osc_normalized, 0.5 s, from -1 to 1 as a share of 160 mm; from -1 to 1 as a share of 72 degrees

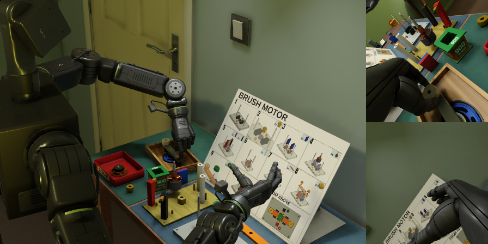R 505 -221 250, 43 89 16, 90 -43 1, 81, tips 13 -10 103, 18 89 104, 3 90 105, -11 90 102, -24 88 86. L 524 212 54, 0 1 -100, 16 99 1, 10, tips 15 -23 104, 13 -55 105, 5 -37 53, -8 -34 48, -18 -34 43. Base. Camera -98 -1059 884, 40 80 -45, 90 -45 0

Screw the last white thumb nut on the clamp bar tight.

[0.000, 0.002, 0.000, 0.000, 0.000, 0.000, -1.00, 0.000, 0.000, 0.000, 0.000, 0.000, 0.000, 0.000, 0.000, 0.000, 0.000, 0.000, 0.000, 0.000, 0.000, 0.000, 0.001, 0.002, 0.001, 0.001, 0.004, -0.011, 1.00, -0.007, -0.002, 0.001, 0.000, 0.000, 0.000, 0.000, 0.000, 0.000, 0.000, 0.000, 0.000, -0.004, -0.011, -0.004, -0.001, 0.000, 0.001]
